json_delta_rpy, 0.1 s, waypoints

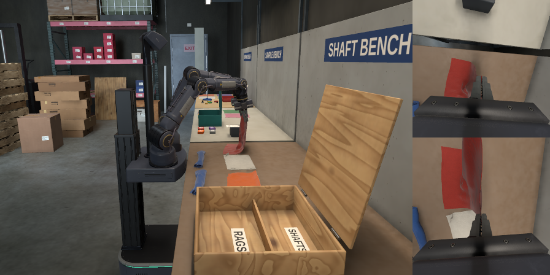R 546 109 1016, 19 5 -98, 98 0 20, 2. L 546 325 1013, 20 7 -98, 98 1 20, 2. Base. Camera 296 -1852 1374, 0 97 -23, 100 0 -1

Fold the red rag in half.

{"right": {"position": {"x": 17.0, "y": 0.1, "z": -15.9}, "rotation": {"roll": 0.0, "pitch": 0.2, "yaw": -0.2}, "grip": 0.00}, "left": {"position": {"x": 17.4, "y": -0.7, "z": -15.1}, "rotation": {"roll": 0.0, "pitch": -0.4, "yaw": 0.0}, "grip": 0.00}, "base": {"forward": 0.0, "left": 0.7, "turn_left": -0.1}}
